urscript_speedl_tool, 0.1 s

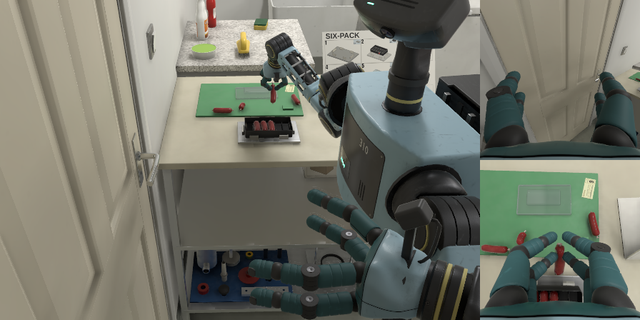R 110 693 1485, -3 83 56, 100 0 4, 6, tips 19 -11 131, 19 11 131, -19 11 131, -19 -11 131. L 52 344 341, -85 7 52, 52 5 85, 112, tips 19 66 131, 19 -66 131, -19 -66 131, -19 66 131. Base. Camera 817, -1 57 82, 100 1 0

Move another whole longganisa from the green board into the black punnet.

speedl(in_tool([-0.198, 0.019, -0.146, -0.03, 0.21, 0.05]), a=5) # right
rq_move(241) # right
set_thumb([0.000, 0.000, 0.000]) # right
set_index([0.000, 0.000, 0.000]) # right
set_middle([0.000, 0.000, 0.000]) # right
set_ring([0.000, 0.000, 0.000]) # right
speedl(in_tool([-0.001, -0.002, -0.002, 0.00, 0.00, 0.00]), a=5) # left
rq_move(0) # left
set_thumb([0.000, 0.000, 0.000]) # left
set_index([0.000, 0.000, 0.000]) # left
set_middle([0.000, 0.000, 0.000]) # left
set_ring([0.000, 0.000, 0.000]) # left
set_base([0.000, 0.000, 0.00])
